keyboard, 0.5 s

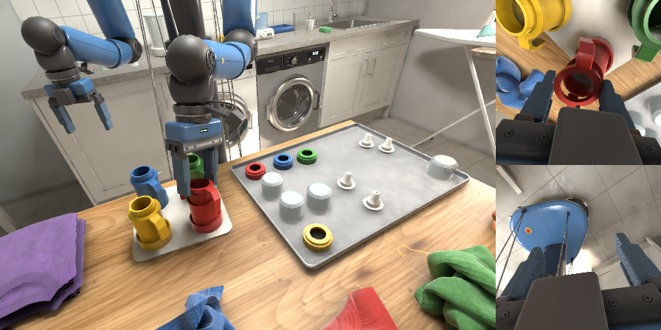R -459 277 610, 0 100 0, -100 0 -7, 94. L -120 303 369, -8 95 -29, 59 28 76, 59. Base. Camera 423, -4 58 81, 100 7 0

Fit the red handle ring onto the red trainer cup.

L> a1 f7 s2 i14 l3 x10
